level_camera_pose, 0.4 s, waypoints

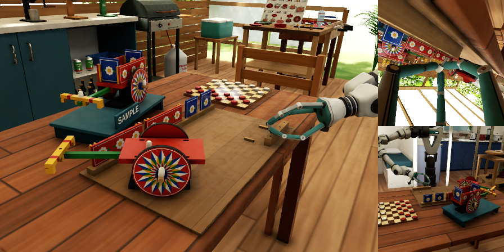R 241 344 793, -97 23 -11, 10 -8 -99, 12, tips 0 -13 198, 11 5 198, -10 6 199. Base. Camera 410, 1 41 91, 100 -2 0
R560586448403523489510492401012t500500500i500500500m500500500 B500500500

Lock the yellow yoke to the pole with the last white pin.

R560588448403523489510492401000t500506499i494496498m507496497
